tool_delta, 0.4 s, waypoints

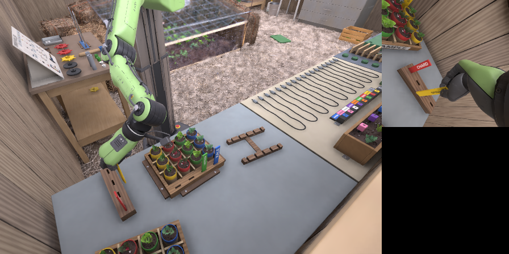R -244 501 357, -37 89 26, -65 -5 -75, 0, tips 15 38 124, 24 53 125, 6 53 125, -10 42 57. Base. Camera 1485, -1 69 72, 100 2 0

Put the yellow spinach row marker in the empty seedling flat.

R514489493495502488499t501511496i499494497m499494497r500501499 B500500500
